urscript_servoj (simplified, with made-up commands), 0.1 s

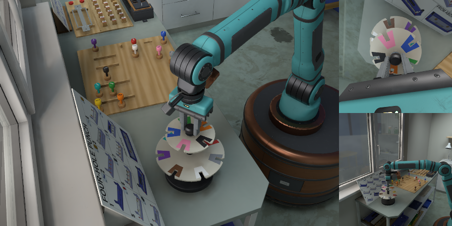R joints -25 18 77 0 85 167, 768 329 209, 0 0 -100, 61 -79 -1, 30. Camera 1050 970 956, -23 -68 -70, -94 35 -2
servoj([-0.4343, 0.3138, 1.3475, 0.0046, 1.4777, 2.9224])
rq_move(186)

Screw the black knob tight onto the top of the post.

servoj([-0.4337, 0.3150, 1.3452, 0.0036, 1.4802, 2.9219])
rq_move(151)
